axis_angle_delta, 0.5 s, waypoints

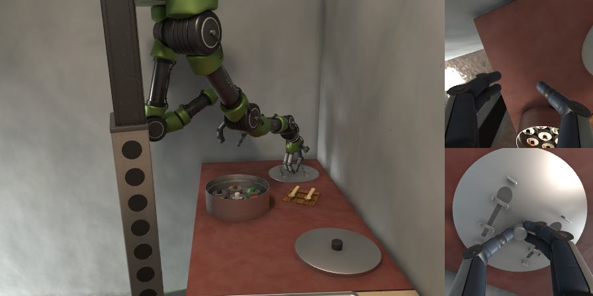R 587 174 820, 0 0 -100, -92 -40 0, 14, tips 0 -16 144, 12 15 146, -12 15 146. L 314 250 963, -14 11 -98, 81 -56 -18, 58, tips 0 38 145, 12 -37 147, -12 -37 147. Base. Camera -135 -1310 1448, 24 92 -30, 96 -26 -3

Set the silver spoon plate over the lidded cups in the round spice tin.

right position: -1.1 -0.6 8.7; rotation: -0.98 -0.20 0.01 0.6; gripper: 0.0; thumb: 0.0 0.9 -0.3; index: 0.0 -0.8 -0.3; middle: 0.0 -0.7 -0.2
left position: -0.1 -0.1 0.0; gripper: 5.8; thumb: 0.0 0.0 0.0; index: 0.0 0.0 0.0; middle: 0.0 0.0 0.0
base: 0.1 0.0 0.0
